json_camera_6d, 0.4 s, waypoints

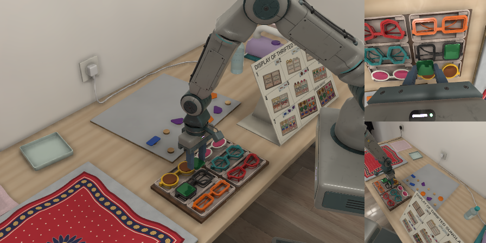R 44 122 1299, 2 81 59, -67 45 -59, 42. Base. Camera 1719, -2 -81 -59
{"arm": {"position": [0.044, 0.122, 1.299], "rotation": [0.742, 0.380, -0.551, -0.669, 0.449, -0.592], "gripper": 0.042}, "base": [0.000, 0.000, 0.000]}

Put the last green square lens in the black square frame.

{"arm": {"position": [0.060, 0.147, 1.287], "rotation": [0.728, 0.388, -0.566, -0.685, 0.441, -0.579], "gripper": 0.033}, "base": [0.000, 0.000, 0.000]}
